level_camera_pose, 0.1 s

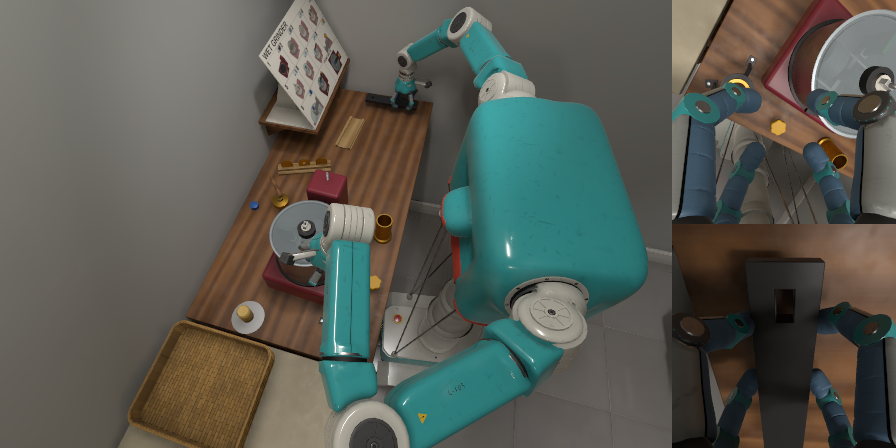R 222 1013 1193, 2 100 5, -89 4 -45, 52, tips 0 -32 122, 33 0 123, 0 33 123, -33 0 122. L -66 685 318, -28 95 14, -84 -31 44, 46, tips 0 30 123, 30 0 123, 0 -30 123, -30 0 123. Base. Camera 1885, -5 85 52, 100 5 0
R556753548502600505411504455052t500500500i500500500m500500500r500500500 L484671329472595514416469544046t500500500i500500500m500500500r500500500 B500500500

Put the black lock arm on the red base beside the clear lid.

R551751542505599516408511461037t500533482i454500469m500453467r545500469
